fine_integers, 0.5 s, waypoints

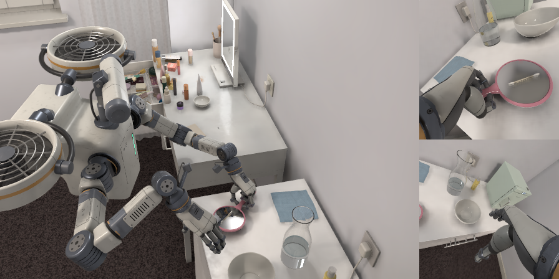R 406 -299 258, -1 0 -100, 97 -26 -1, 96, tips 15 -12 123, 21 106 124, 4 106 125, -13 107 122, -28 104 102. L 496 27 15, -11 -30 -95, -91 40 -3, 5, tips 17 -32 106, 18 -60 108, 7 -45 63, -10 -33 72, -22 -41 51. Camera 539 -1013 1258, -12 75 -65, 99 14 -1
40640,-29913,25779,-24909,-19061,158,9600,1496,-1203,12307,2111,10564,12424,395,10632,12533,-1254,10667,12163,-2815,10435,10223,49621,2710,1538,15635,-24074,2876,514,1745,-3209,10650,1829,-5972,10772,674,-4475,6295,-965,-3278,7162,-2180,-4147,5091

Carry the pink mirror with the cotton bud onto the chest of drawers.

40633,-29917,25781,-24907,-19058,155,9600,1492,-1200,12307,2113,10562,12425,393,10631,12533,-1256,10666,12164,-2816,10434,10224,49836,1199,867,15631,-24069,2908,0,1981,-5027,9641,2217,-4068,9618,673,-4488,6364,-970,-3337,7083,-2156,-4145,5132
